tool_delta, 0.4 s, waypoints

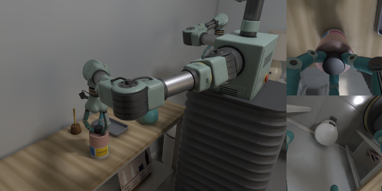R 502 429 1579, 0 100 0, -59 0 -81, 142, tips 0 -82 147, 71 41 147, -71 41 147. L -157 529 816, 0 100 0, 15 0 99, 30, tips 0 22 145, 20 -11 146, -21 -12 145. Base. Camera 657, 2 42 91, 100 -4 0

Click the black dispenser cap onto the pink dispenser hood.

R500501499500500500500 L500499497500500500485t500480490i472516483m526516484 B500500500
